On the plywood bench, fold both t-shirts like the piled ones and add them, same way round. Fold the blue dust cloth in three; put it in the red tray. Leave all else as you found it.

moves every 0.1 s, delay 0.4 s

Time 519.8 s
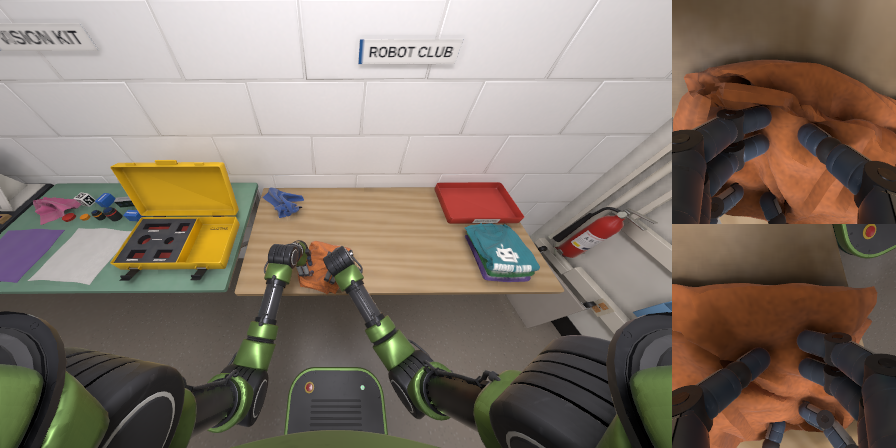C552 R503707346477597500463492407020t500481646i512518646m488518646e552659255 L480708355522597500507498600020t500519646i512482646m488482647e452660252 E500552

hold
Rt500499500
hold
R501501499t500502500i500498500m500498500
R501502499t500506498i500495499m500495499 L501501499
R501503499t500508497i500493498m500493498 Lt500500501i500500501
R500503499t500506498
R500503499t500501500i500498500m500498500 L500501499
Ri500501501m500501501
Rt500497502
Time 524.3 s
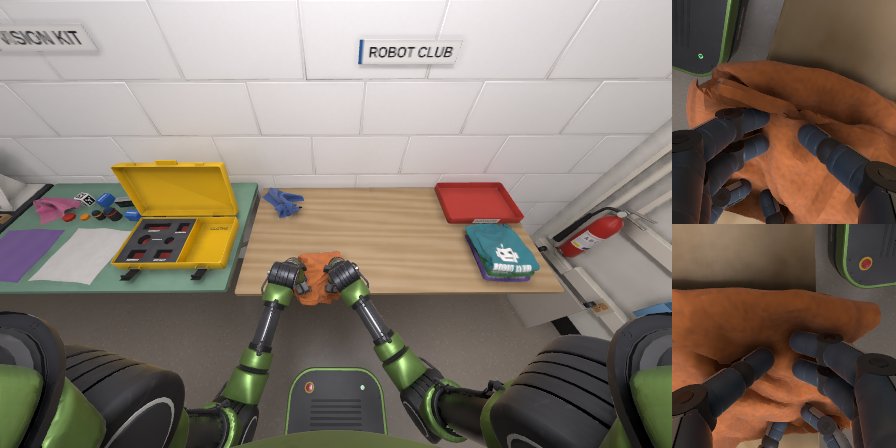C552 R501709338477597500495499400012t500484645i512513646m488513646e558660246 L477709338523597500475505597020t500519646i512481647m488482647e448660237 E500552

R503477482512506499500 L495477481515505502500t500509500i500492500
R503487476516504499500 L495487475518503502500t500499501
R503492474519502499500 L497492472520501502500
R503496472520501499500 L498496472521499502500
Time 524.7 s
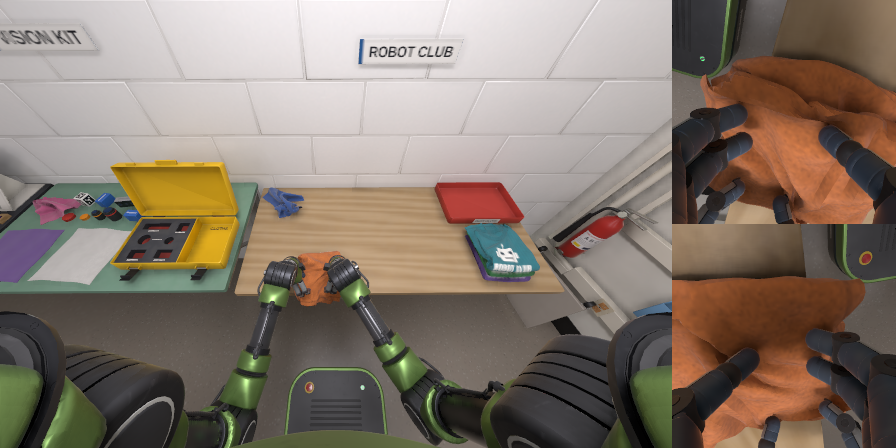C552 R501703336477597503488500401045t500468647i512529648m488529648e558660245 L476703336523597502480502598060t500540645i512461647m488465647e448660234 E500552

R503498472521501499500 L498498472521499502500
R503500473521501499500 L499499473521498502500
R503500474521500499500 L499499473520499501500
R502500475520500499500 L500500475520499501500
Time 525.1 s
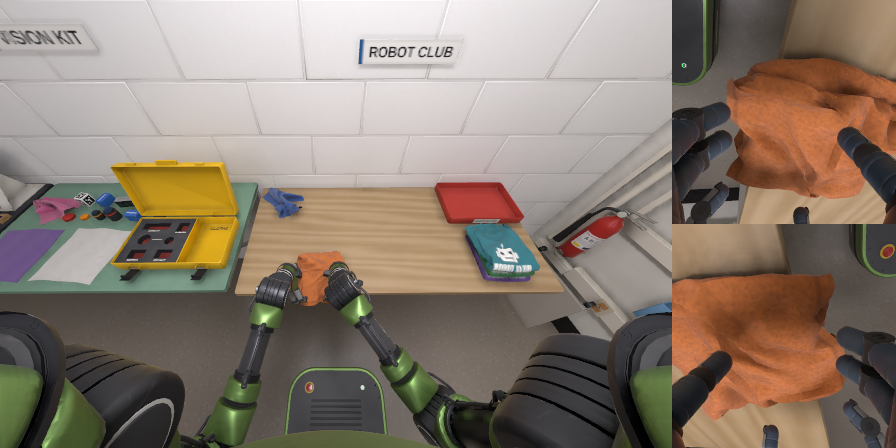C552 R502697331479596520483516403077t500452645i512546646m488546646e565660237 L474697330521596519484484597078t500549646i512453647m488454647e444657219 E500552

R502500476520500499500 L500501476520500501500
R502500478520500499500 L500501478521500502500
R501501480521500499500 L501501480521500502500
R501503483521500499500 L501501483522500501500
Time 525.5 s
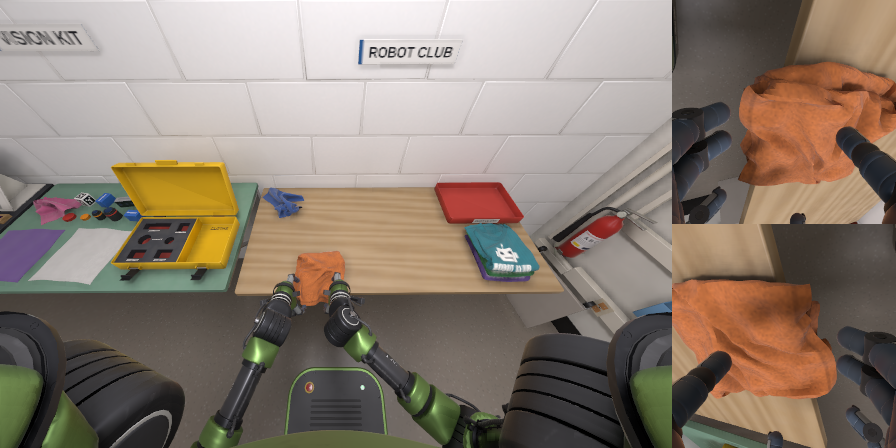C552 R503696323482589542482539410078t500452645i512547646m488547646e577658229 L473697322518589542483461591078t500548646i512453647m488453647e433649204 E500552

R500505484521499499500 L502503485522501501500
R500508485521499499500 L502506487522501501500
R500511486521499499500 L502509487522502502500
R500515487521498498500 L502513487522502502500
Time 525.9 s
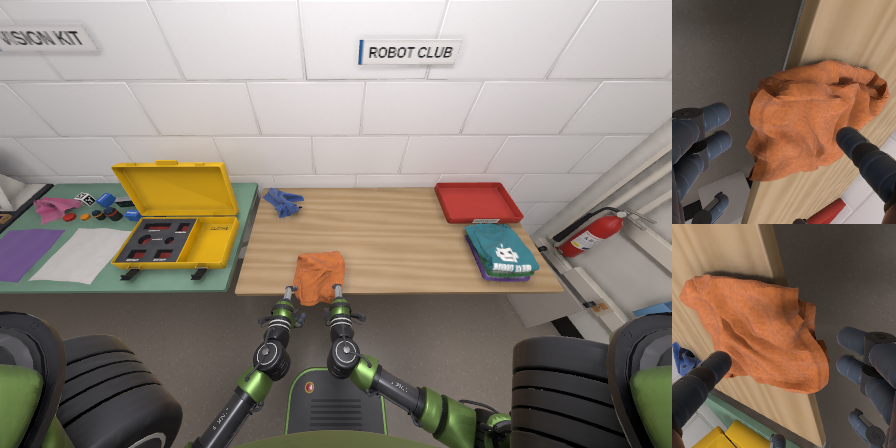C552 R504696315483575564483561423078t500452645i512547646m488547646e588655230 L473697314516576562483440578078t500548646i512453647m488453647e414641201 E500552

R499517488520498497500 L501516488521502503500
R499520489520498497500 L501519489521502504500
R500522490520498497500 L501521490521501504500
R500524491520498496500 L502523492521501505500
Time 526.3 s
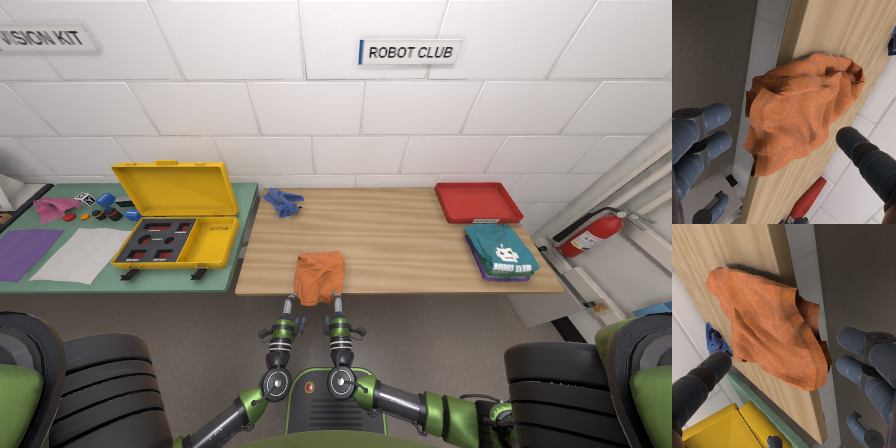C552 R504698310484558580485578440078t500452645i512547646m488547646e590655235 L473699310517559579485422561078t500548646i512453647m488453647e402641215 E500552

R500525494520498495500 L502525494520501505500
R498527500520498495500 L503526500519501506500
R497528506518498494500 L503527506518501506500
R497524510515499495500 L503525511514501506500
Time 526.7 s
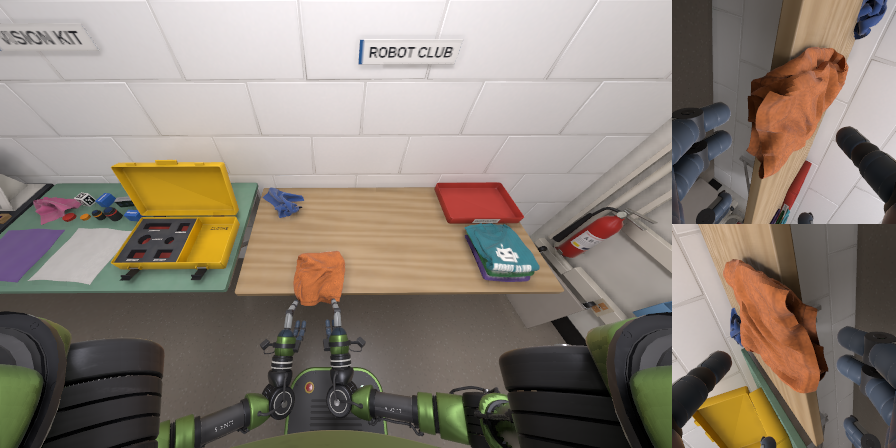C552 R503703307484541590489589457078t500452645i512547646m488547646e586657238 L473704307517542589489411544078t500548646i512453647m488453647e401645228 E500552

R498519511510499495500 L503520512510501505500
R499512508 L502513508505501504500
hold
R500502502501500500500
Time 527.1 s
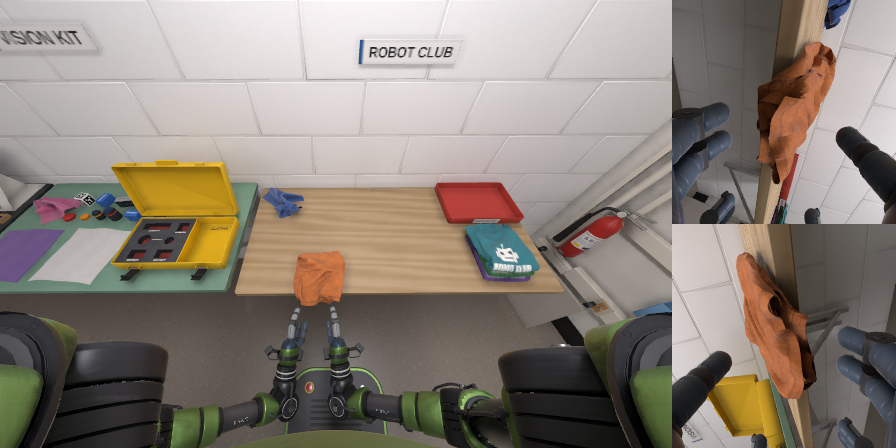C552 R503713307484519597496598481078t500452645i512547646m488547646e570660240 L474713307516518597495402519078t500548646i512453647m488453647e418653231 E500552

hold
R500500500500500500500 L500500500
hold
hold
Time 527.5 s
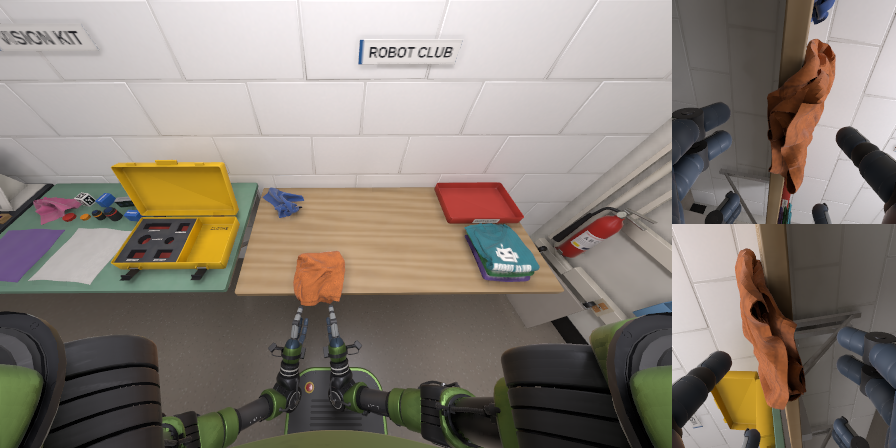C552 R502716310483513598500599487078t500452645i512547646m488547646e564660241 L475717310517513598499401513078t500548646i512453647m488453647e425655230 E500552

hold
R500500503t500495500i500505500m500505500 L501499503t500505500i500495500m500495500
R500500506 L500499507501500500500
R500500511 L500498512
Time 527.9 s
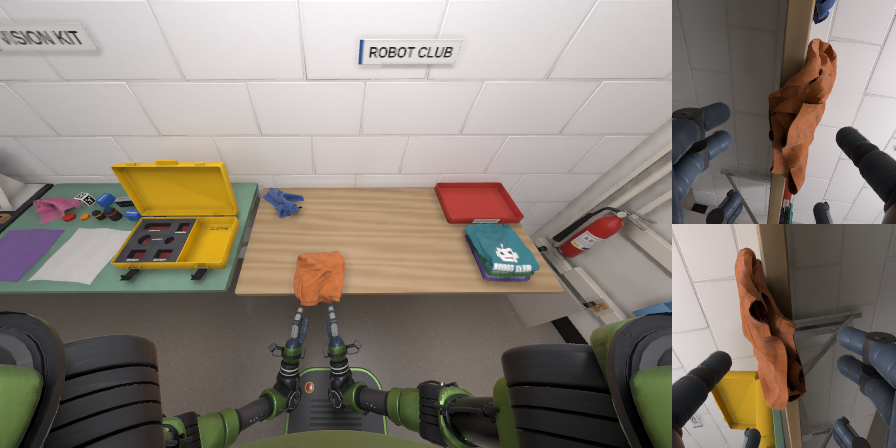C552 R502717310483512598500599487078t500452645i512547646m488547646e564660241 L475717310517513598500401513078t500548646i512453647m488453647e425655230 E500552

R501500515i500502500 L500498516501500499500
R501500517501500501500 L500498518
R501501518 L500499520
R500500518 L500499520
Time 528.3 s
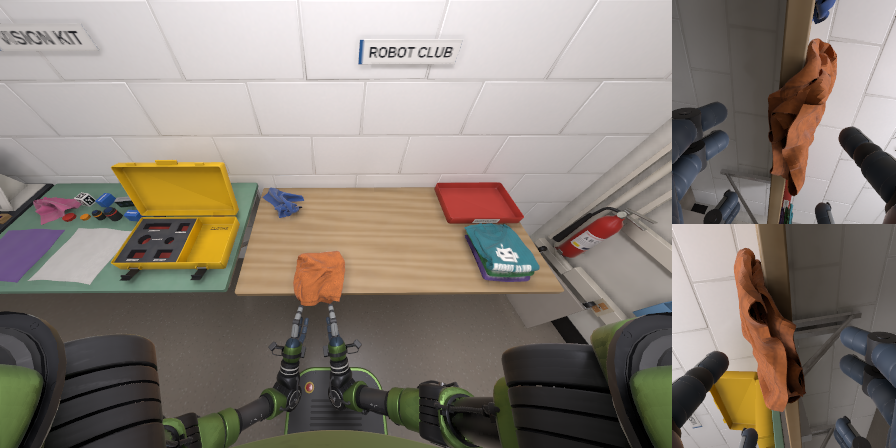C552 R502717311483512598500599487084t500449645i512550646m488550647e563660241 L475717311517513598499401513084t500551646i512450647m488450647e426656229 E500552

R500500519 L500500520
R500500519 L500500519
R500500519 L500500519
R500500520 L500500519
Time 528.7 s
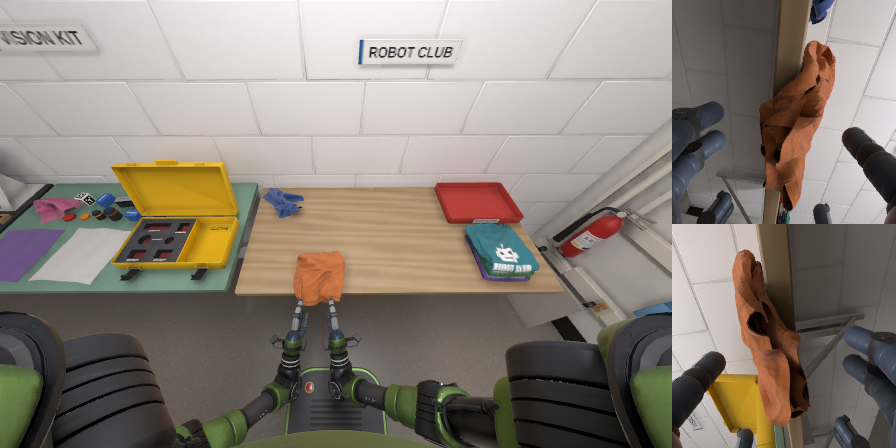C552 R502717317483512598499599488087t500447645i512551646m488551646e560660242 L475717317517512598499401512087t500553646i512449647m488449647e433657225 E500552

R500500519 L500500519
R500500516 L500500516
R500500512 L500500512
L500500506
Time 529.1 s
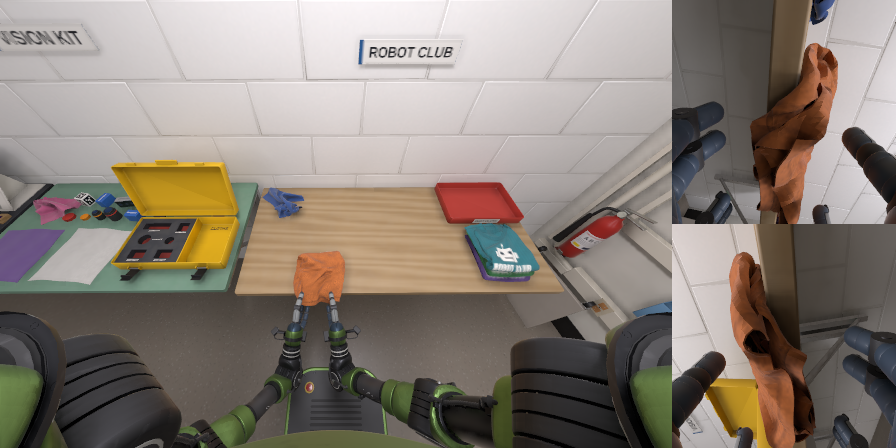C552 R502717323483512598499599488087t500447645i512551646m488551646e559660243 L475717323517512598498401512087t500553646i512449647m488449647e437657226 E500552

hold
hold
L500499500
hold
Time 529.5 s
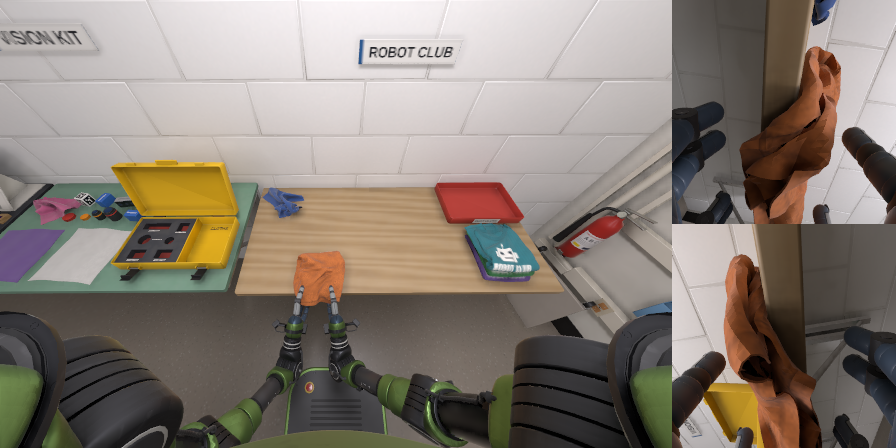C552 R502717328483512598499599488087t500447645i512551646m488551646e556660244 L475717328517512598499401512087t500553646i512449647m488449647e441658228 E500552

hold
R501500500500501499500t500506500i500495500m500495500 L500500499t500496500i500505500m500504500
R501499499 L500500498500501501500
R500499499i500495500m500495500 Li500505500m500504500
R500499498t500505500i500495500m500495500 Lt500496500i500505500m500504500
R500500498t500505500i500495500m500495500 L500500498t500496500i500505500m500504500
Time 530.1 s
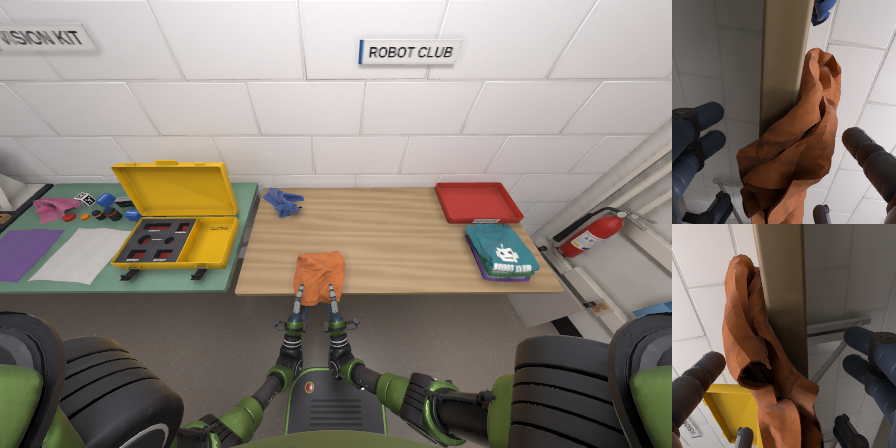C552 R502717329484512598499599488085t500448645i512551646m488551646e556660245 L475717329517512598499401512086t500552646i512449647m488449647e441658228 E500552

R500500497t500505500i500495500m500495500 L500500497t500496500i500505500m500504500
R500500496t500505500i500495500m500495500 L500500496t500496500i500505500m500504500
R500499495t500505500i500495500m500495500 L500499495t500496500i500505500m500505500
R501499495t500505500i500495500m500495500 L501499495t500496500i500505500m500505500
